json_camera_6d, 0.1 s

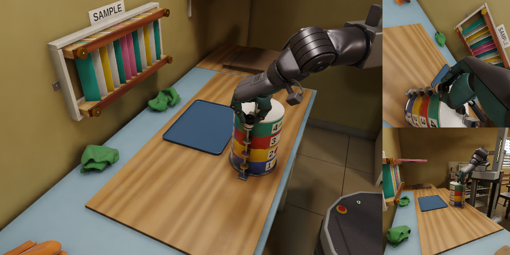R 145 -24 743, 11 66 74, -94 -17 30, 17, tips 14 30 121, 23 62 122, 6 64 122, -9 30 72, -16 31 62. Base. Camera 640, -2 -81 -58
{"arm": {"position": [0.145, -0.024, 0.743], "rotation": [-0.324, 0.730, -0.602, -0.939, -0.172, 0.297], "gripper": 0.017, "thumb": [0.014, 0.030, 0.121], "index": [0.023, 0.062, 0.122], "middle": [0.006, 0.064, 0.122], "ring": [-0.009, 0.030, 0.072], "little": [-0.016, 0.031, 0.062]}, "base": [0.000, 0.000, 0.000]}

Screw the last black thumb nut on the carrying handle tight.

{"arm": {"position": [0.144, -0.025, 0.743], "rotation": [-0.736, 0.576, -0.356, -0.643, -0.431, 0.634], "gripper": 0.002, "thumb": [0.018, 0.049, 0.114], "index": [0.023, 0.055, 0.120], "middle": [0.005, 0.054, 0.119], "ring": [-0.009, 0.029, 0.068], "little": [-0.016, 0.031, 0.058]}, "base": [0.000, 0.000, 0.000]}
